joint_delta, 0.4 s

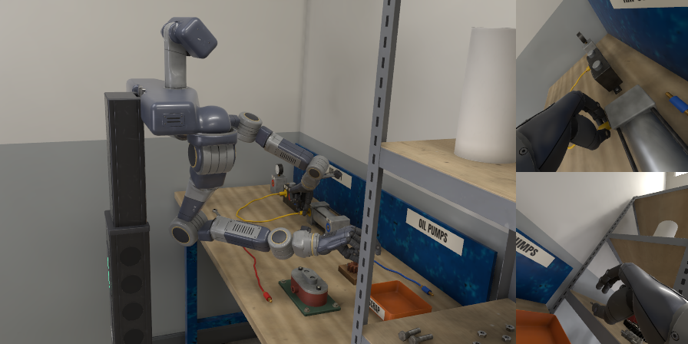R joints -95 28 138 111 108 -13 -126, 459 -400 177, 71 -50 -50, 41 -29 87, 26, tips 15 27 124, 24 68 125, 7 68 125, -10 40 66, -21 39 60. L joints 18 80 -111 55 66 -93 133, 571 250 54, -3 0 -100, 2 -100 0, 9, tips 13 -31 124, 23 -54 125, 6 -55 125, -10 -43 56, -22 -42 51. Torso joints 655. Base. Camera -249 -1438 745, 34 90 -28, 94 -34 3

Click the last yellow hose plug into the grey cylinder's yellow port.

R502498497498500502499499t500501500m500499500r500500500l500500500 L484497504467499506484492t508449469i495525486m498528480r500500500l500500500 B500500500
